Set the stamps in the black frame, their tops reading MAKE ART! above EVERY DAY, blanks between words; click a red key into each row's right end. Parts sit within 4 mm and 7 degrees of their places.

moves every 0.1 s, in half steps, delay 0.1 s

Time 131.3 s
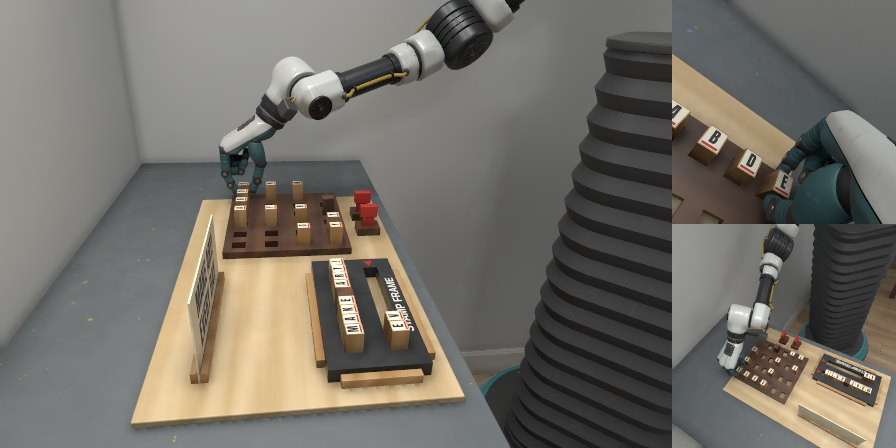C527 R456587457500600500401500488007t515530624i516560625m506543572r490541564l479539558e557517478

R504482498t501511497i501490497m500500497r500500497l501501498
R503468499m500500497l501500498
R502452501m500500497r500500497l500500498
R506444499m500500497l500500498
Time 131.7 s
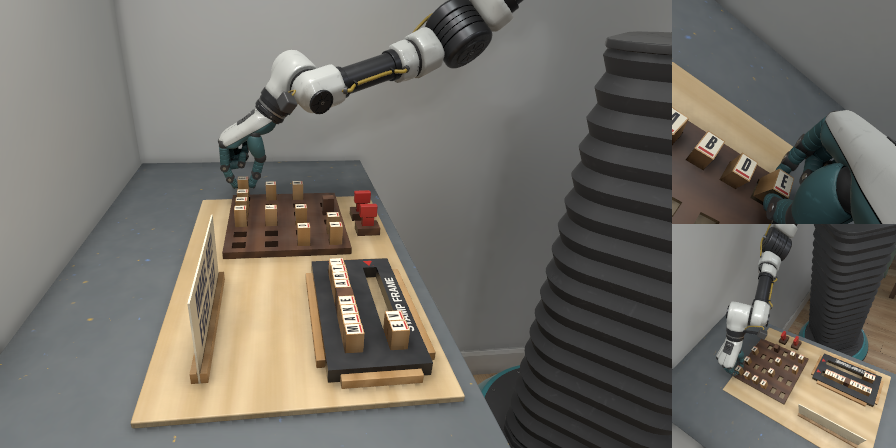C527 R456583457500600500401500488006t515530624i516560625m506544569r490541561l479540555e557517480

R510444492m500500497r500501497l500500498
R515452481
R527466463m500500497r500501498l500501498
R539480444
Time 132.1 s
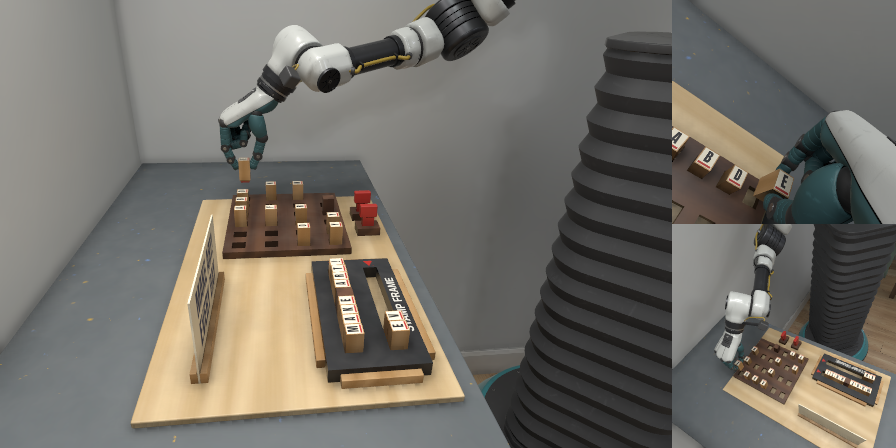C527 R458573454500600500401499488006t515530624i516560625m506544565r490541558l479540553e557514487

R551492423m500501498r500501498
R557496413501500498500
R561496408
R562496407
